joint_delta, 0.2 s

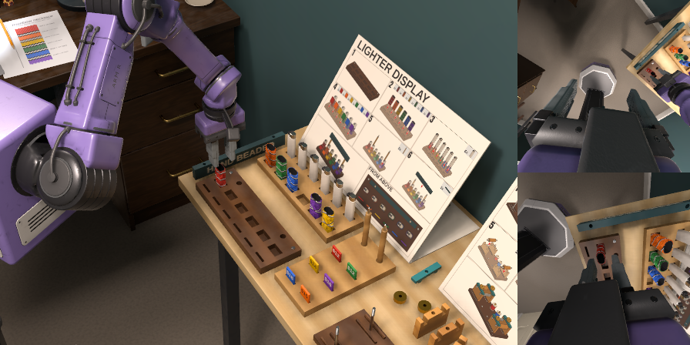R joints 139 -12 -3 107 30 -38 -66, 484 -222 96, 0 0 -100, 90 -44 0, 30. L joints 151 -3 36 84 8 -84 66, 491 17 324, 0 0 -100, 4 -100 0, 94. Torso joints 741. Base. Camera -503 -968 1225, 60 40 -69, 55 -84 0

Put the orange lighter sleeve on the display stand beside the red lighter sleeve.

R451533464375489405532500 L497498500495501498500500 B500500500
